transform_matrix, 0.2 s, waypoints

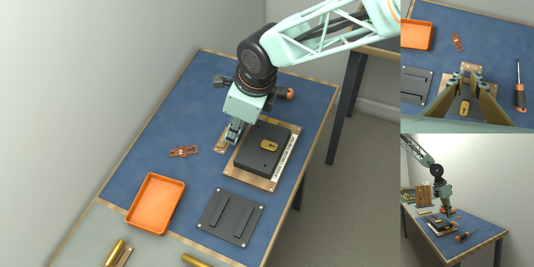R 998 -203 75, 26 2 -96, 7 -100 0, 20. Camera 683 346 990, 35 -46 -82, -88 -45 -13
matrix: 0.962 0.072 0.264 0.998 0.070 -0.997 0.016 -0.203 0.265 0.003 -0.964 0.075; gripper: 0.020

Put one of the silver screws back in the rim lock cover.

matrix: 0.995 0.096 0.029 1.032 0.096 -0.995 -0.001 -0.199 0.029 0.004 -1.000 0.056
